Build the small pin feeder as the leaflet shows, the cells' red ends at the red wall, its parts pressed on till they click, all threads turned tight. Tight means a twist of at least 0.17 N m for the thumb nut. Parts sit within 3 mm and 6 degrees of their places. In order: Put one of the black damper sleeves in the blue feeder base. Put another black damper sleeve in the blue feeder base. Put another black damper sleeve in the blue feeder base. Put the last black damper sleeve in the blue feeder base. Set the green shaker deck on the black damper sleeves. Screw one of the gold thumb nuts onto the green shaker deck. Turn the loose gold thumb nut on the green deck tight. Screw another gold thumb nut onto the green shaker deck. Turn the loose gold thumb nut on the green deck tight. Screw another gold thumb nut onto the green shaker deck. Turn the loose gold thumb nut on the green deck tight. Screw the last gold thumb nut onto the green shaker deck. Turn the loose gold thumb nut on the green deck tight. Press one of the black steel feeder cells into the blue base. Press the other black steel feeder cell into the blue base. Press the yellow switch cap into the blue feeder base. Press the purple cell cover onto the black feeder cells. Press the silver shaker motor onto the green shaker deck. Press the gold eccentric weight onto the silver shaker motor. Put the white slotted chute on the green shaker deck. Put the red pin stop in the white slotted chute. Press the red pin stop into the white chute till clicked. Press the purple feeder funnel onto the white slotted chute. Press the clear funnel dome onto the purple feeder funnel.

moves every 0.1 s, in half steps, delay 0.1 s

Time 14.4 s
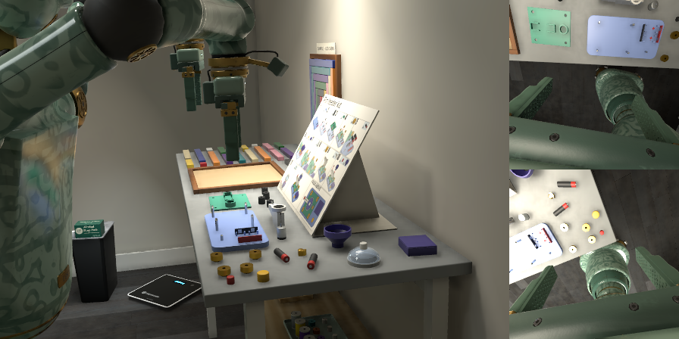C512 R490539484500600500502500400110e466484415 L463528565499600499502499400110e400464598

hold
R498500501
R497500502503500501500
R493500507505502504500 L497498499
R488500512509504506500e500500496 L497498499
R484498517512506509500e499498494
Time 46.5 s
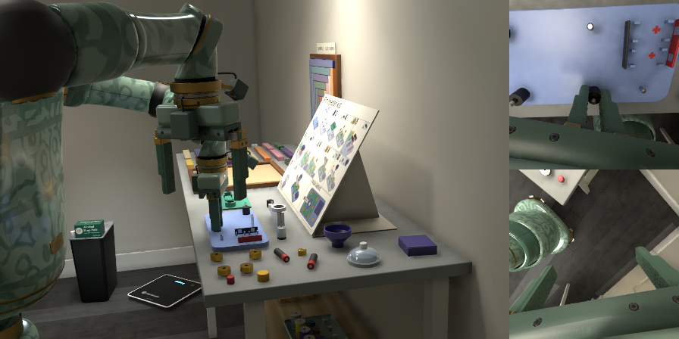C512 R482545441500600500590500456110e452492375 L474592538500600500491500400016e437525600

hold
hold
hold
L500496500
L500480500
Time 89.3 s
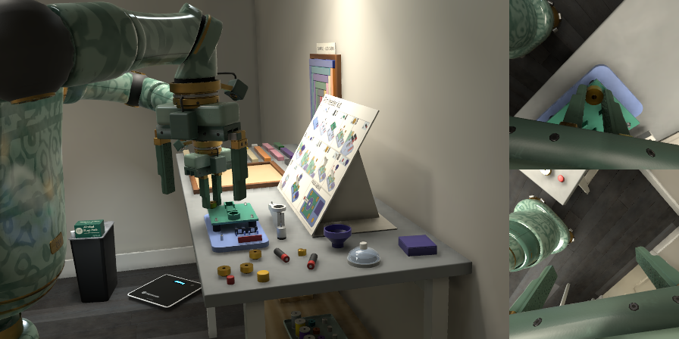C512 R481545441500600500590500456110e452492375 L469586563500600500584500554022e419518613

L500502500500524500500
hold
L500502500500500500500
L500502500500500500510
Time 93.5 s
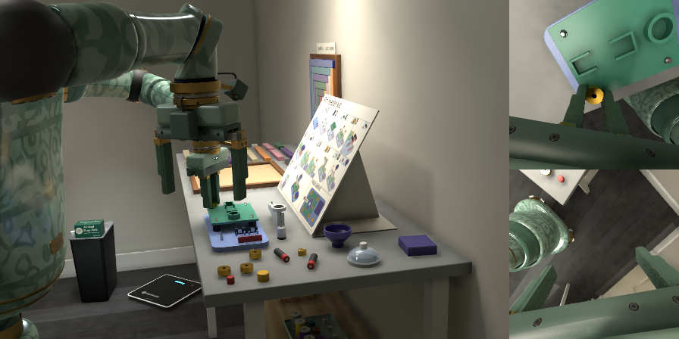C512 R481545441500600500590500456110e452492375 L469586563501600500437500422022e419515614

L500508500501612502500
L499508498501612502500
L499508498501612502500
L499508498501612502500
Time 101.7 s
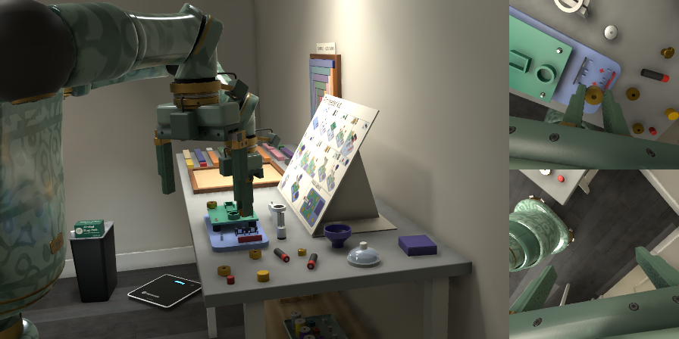C512 R481545441500600500590500456110e452492375 L490579531500600500554500416023e451497589

L493488607501428502500
L492490606501428502500
L492496599500432500500
L494502586500440500500
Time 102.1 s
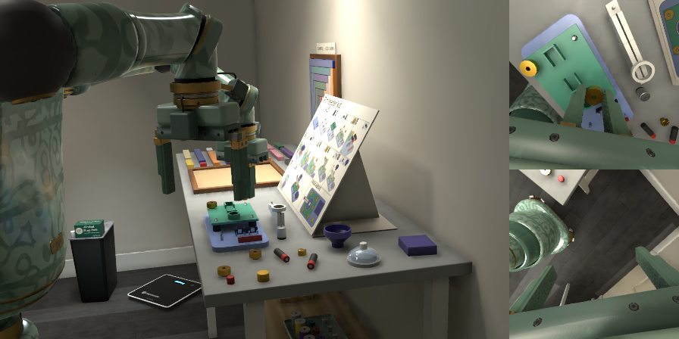C512 R481545441500600500590500456110e452492375 L489577554500600500590500456023e438496602

L496510563500456500500
L498514539502470499500
L499510517503486501500
hold
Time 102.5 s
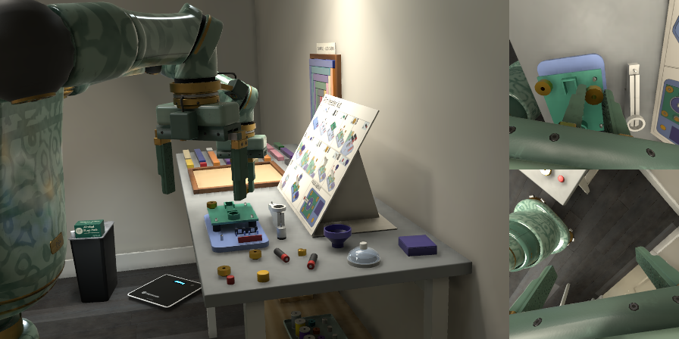C512 R481545441500600500590500456110e452492375 L489580566500600500599500485023e434497606

L497500499500500500500
hold
L500500500500498500500
L500504500500490500500
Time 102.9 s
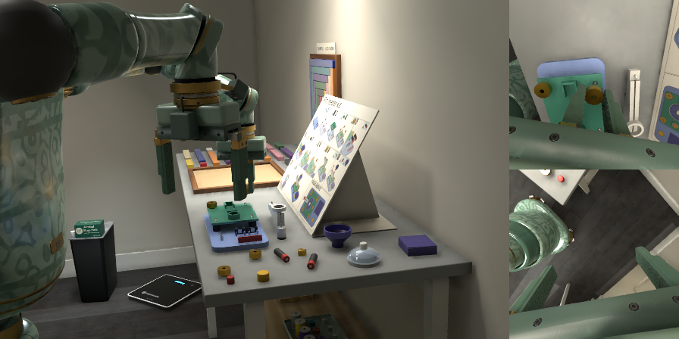C512 R481545441500600500590500456110e452492375 L489580567500600500599500486023e434497606

L499510503500478500500
L499516503500474500500
L499520503499476498500e503502498
L498520501499484498500e503502498
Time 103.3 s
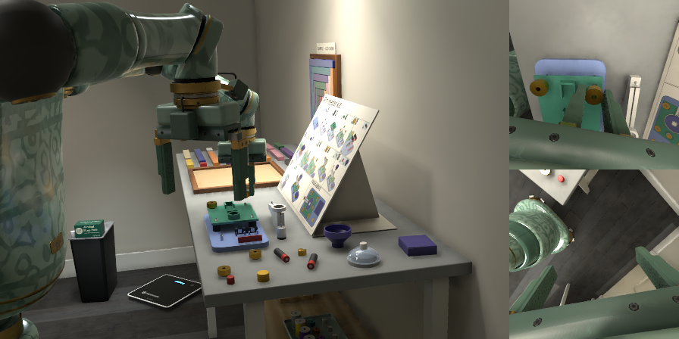C512 R481545441500600500590500456110e452492375 L489583567499600500600501501023e435498605

L500514500500496500500
L498508501500512500500
L498502501502530499500
L498502501502566499500
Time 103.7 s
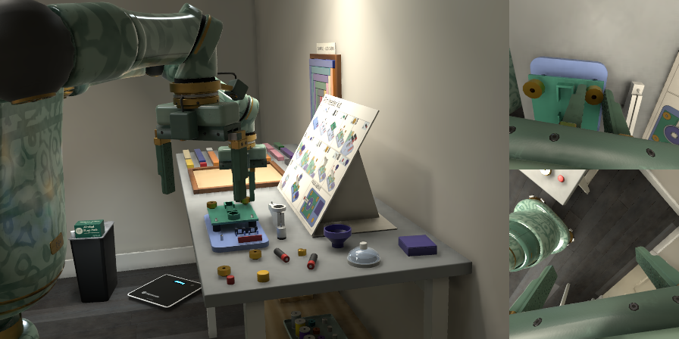C512 R481545441500600500590500456110e452492375 L489585567500600500600500499023e435499605

L498502501500600500500
L498502501501618502500
L498502501501620502500
L498502501501620502500e498510501
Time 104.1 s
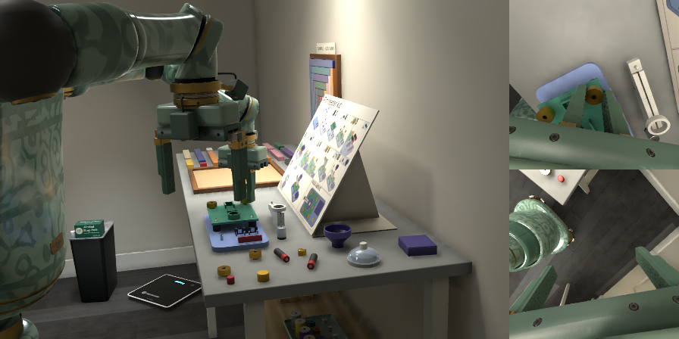C512 R481545441500600500590500456110e452492375 L489585567500600500573500432023e434502606

L497502499501620502500
L497502502503620501500
L497502502503620501500
L497502502503620501500
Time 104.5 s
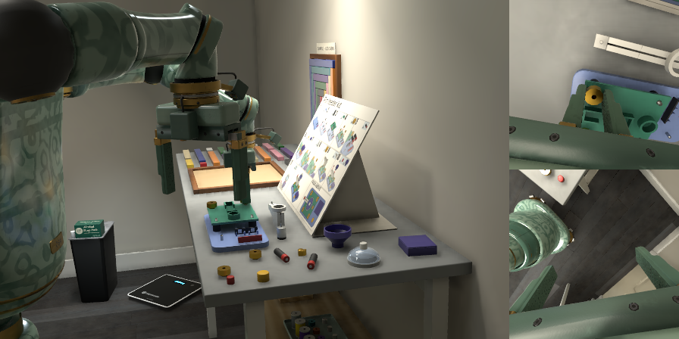C512 R482545441500600500590500456110e452492375 L489585567501600500493500400023e433504607

L497502502503620501500e498508501
L495502503503620501500
L495502503503620501500
L496502505502620499500
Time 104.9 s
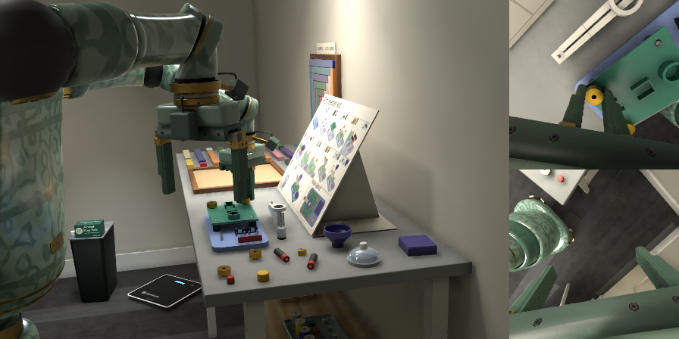C512 R482545441500600500590500456110e452492375 L489585566500600499417500444023e433507607

L496504505502620499500
L496504505502620499500e498506501
L496504505502620499500
L497504507502620499500
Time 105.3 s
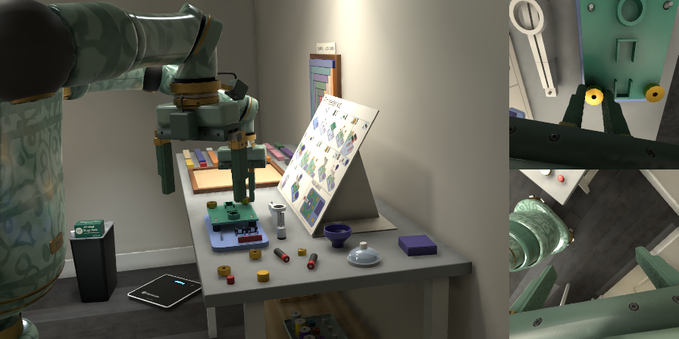C512 R481545441500600500590500456110e452492375 L489585566500600499405500530023e432508607

L497504507502620499500
L497504507502618499500
L499504505502618499500
L499504505503620501500e500506500
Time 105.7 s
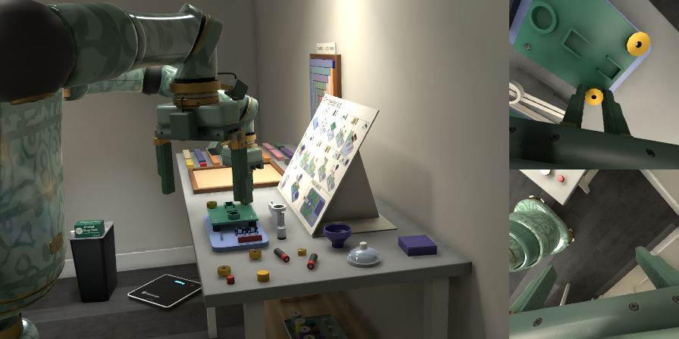C512 R481545441500600500590500456110e452492375 L489586566500600499463501593023e431511608

L499504505503620501500
L499504505502620499500
L499504505502612499500
L499504505503570501500
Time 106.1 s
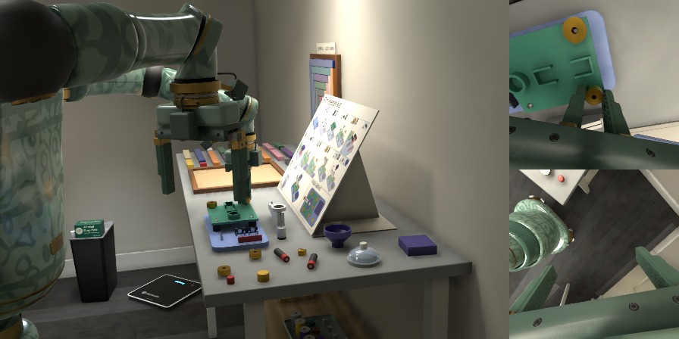C512 R481545441500600500590500456110e452492375 L489586567500600499550501587023e431513608

hold
hold
hold
L498504504500488500510
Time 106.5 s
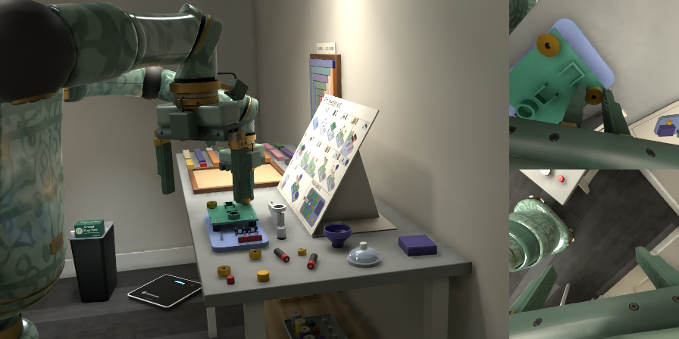C512 R481545441500600500590500456110e452492375 L489586567500600499566501575023e431513608

L498504504500470500505
L498502504503438501500e502492499
L500498500502406499500
L501496497500392500500
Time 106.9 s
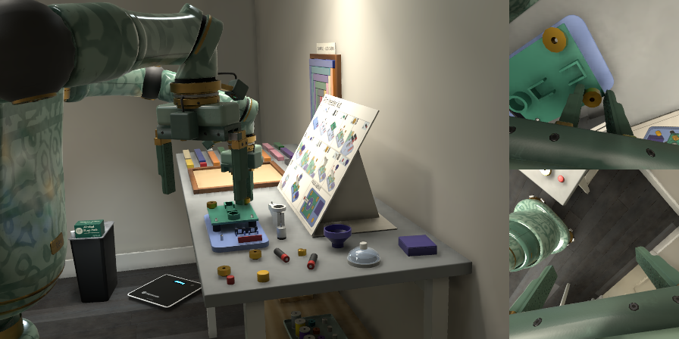C512 R482545442500600500590500456110e452492375 L489586567499600500537500593028e431512608

L500498500500390500500
L500498500500390500500e503486501
L500498500500390500500
L500498500502390499500
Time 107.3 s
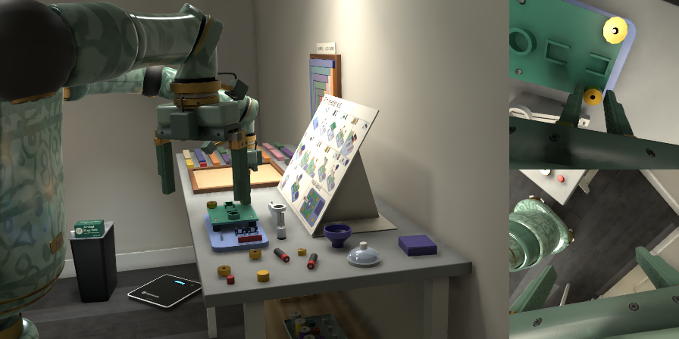C512 R481545441500600500590500456110e452492375 L489586567499600499456501590028e432510608

L500498500502390499500
L499498498499390498500
L499500498499390498500e502486499
L498500501500390500500
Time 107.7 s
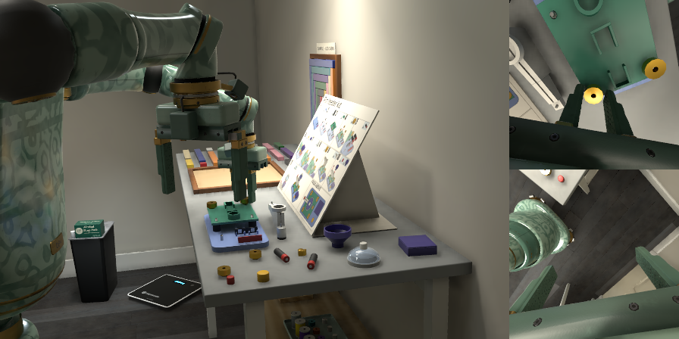C512 R481545441500600500590500456110e452492375 L489586567501600500404501528028e432508608

L500498500500390500500
L499498498500390500500
L499498498500392500500
L499498498499392498500
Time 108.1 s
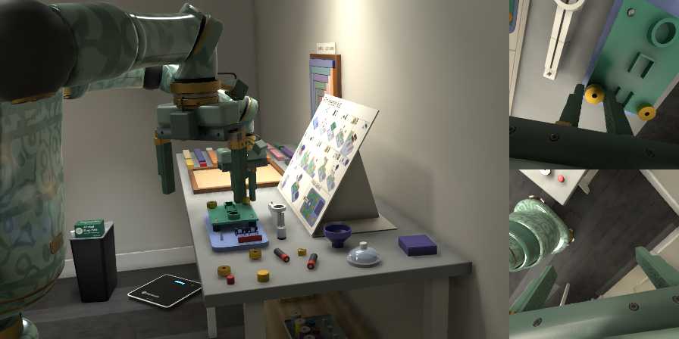C512 R481545441500600500590500456110e452492375 L489586567500600500415501448028e433506607

L499498498499390498500e505486497
L499498498498390501500
L500498500498390501500
L498500501500390500500
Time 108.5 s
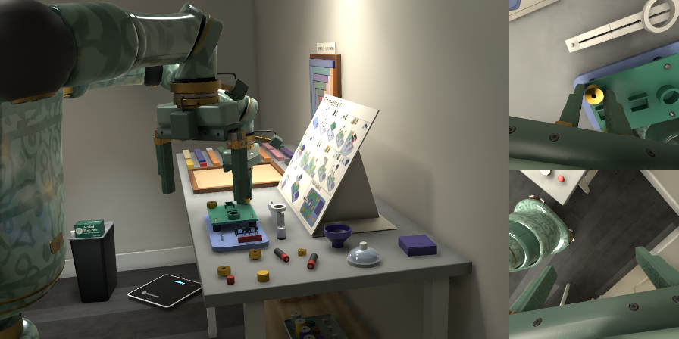C512 R481545441500600500590500456110e452492375 L489586567500600500481500402028e434504606

L499498498500390500500
L499498498499390498500e505482497
L500498500499390498500
L499498498500390500500
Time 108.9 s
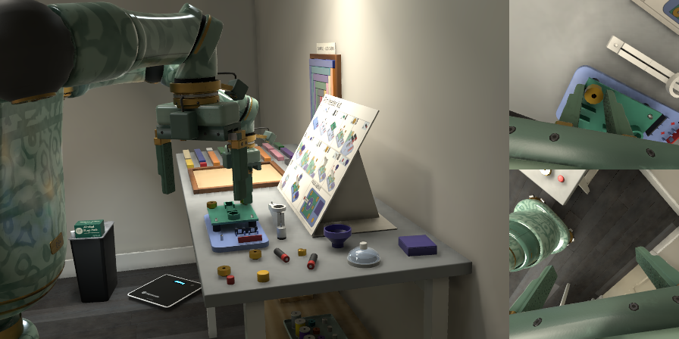C512 R481545441500600500590500456110e452492375 L489586567500600500560500420028e435501606

L499498498500398500500
L498500501500436500500
hold
L500498500
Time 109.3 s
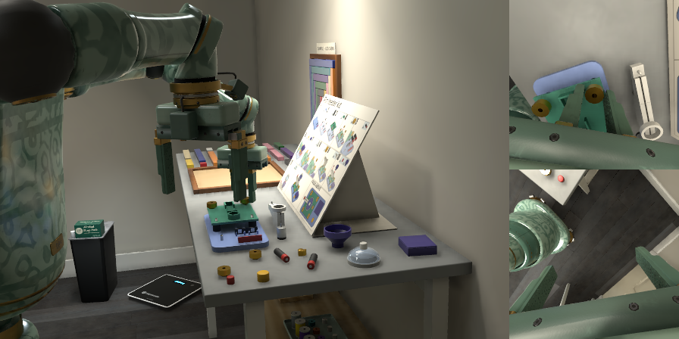C512 R481545441500600500590500456110e452492375 L489586567500600500595501467028e435500605

L499498498500500500500
hold
hold
L500500500500512500472
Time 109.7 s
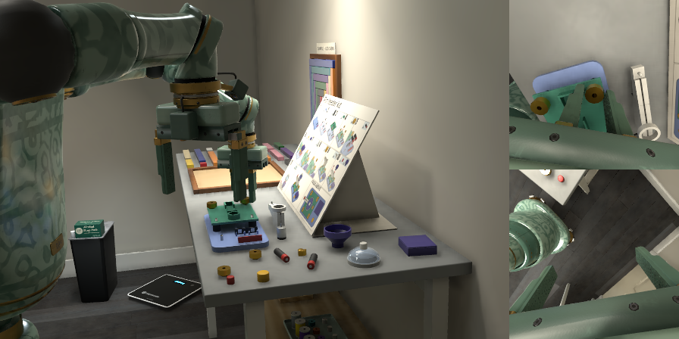C512 R481545441500600500590500456110e452492375 L489585567499600500595501468028e435500605

L500500500500530500500
L498500501500564500500
L498500501500594500500
L500502500500606500500e497508502
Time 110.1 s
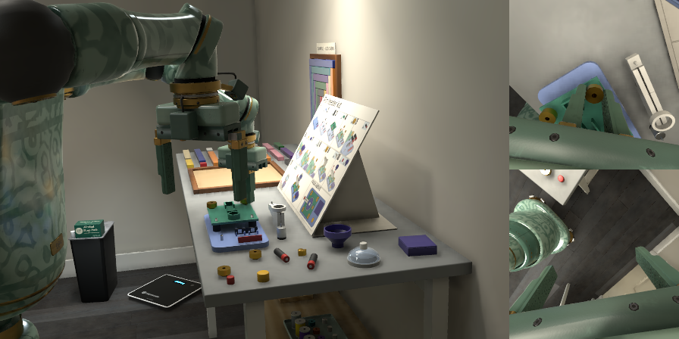C512 R481545441500600500590500456110e452492375 L489586567500600500571501429024e435502606

L500502500500610500500
L500502500500610500500
L500502500500610500500
L500502500500610500500
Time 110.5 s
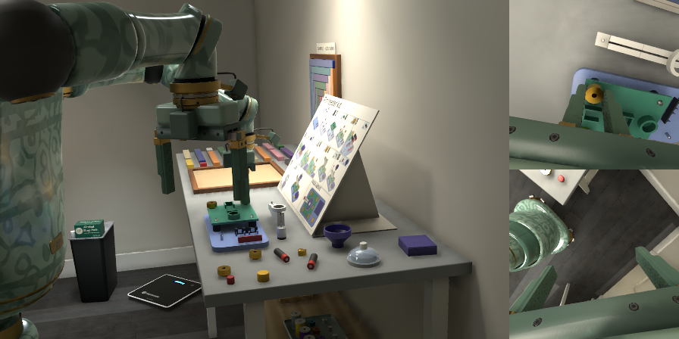C512 R481545441500600500590500456110e452492375 L489586567500600500496500400024e434504607

L500502500500610500500
L500502500502610499500e500506500
L499502498502610499500
L499502498500610500500
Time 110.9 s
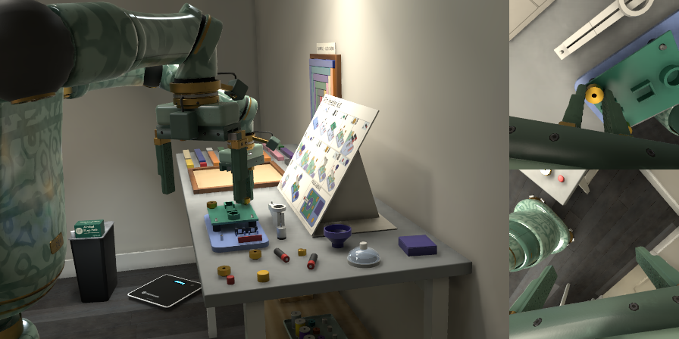C512 R481545441500600500590500456110e452492375 L489586567500600500423500436024e433506607

L499502498500610500500
L499502498502610499500
L499502498502610499500
L498502497500610500500
